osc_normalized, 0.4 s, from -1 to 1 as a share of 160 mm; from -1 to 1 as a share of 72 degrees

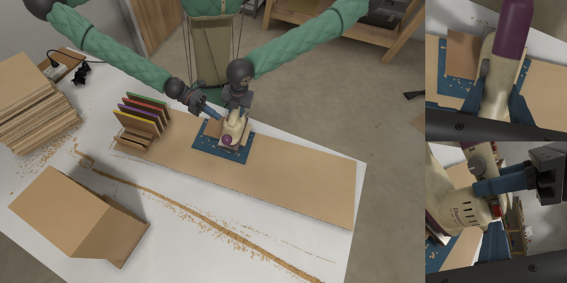R 801 -37 973, 59 77 -23, 14 18 97, 0. L 778 39 960, 1 1 -100, 41 91 1, 34. Base. Camera 1306 -76 1669, -49 1 -87, 8 100 -3

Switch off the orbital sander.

[-0.026, -0.049, -0.001, 0.000, 0.000, 0.000, 1.00, -0.022, -0.050, 0.002, 0.000, 0.000, 0.000, 0.56, 0.000, 0.000, 0.000]
